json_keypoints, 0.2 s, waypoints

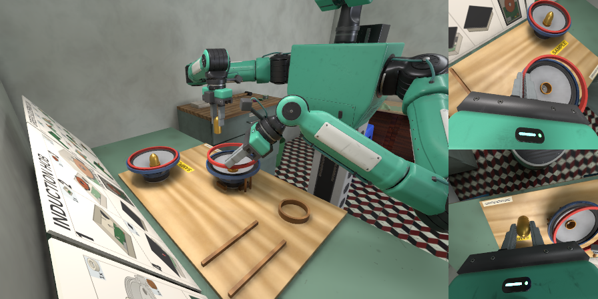R 479 -222 163, 0 1 -100, -1 100 1, 28. L 609 -14 128, 45 -54 -71, -77 -64 0, 5. Base. Camera 956 361 411, -59 -68 -43, -75 66 -1
{"right": {"points": [479.2, -222.9, 283.0, 479.7, -245.8, 162.8, 479.0, -198.0, 163.2]}, "left": {"points": [555.1, 51.3, 213.1, 600.0, -21.8, 128.3, 618.9, -6.2, 128.4]}, "base": [0.0, 0.0, 0.000]}

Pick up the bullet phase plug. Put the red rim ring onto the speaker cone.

{"right": {"points": [479.2, -222.8, 283.2, 479.6, -242.8, 163.0, 479.0, -200.8, 163.3]}, "left": {"points": [555.1, 51.8, 203.5, 599.8, -22.0, 119.2, 618.4, -6.5, 119.0]}, "base": [-0.1, -0.2, 0.000]}
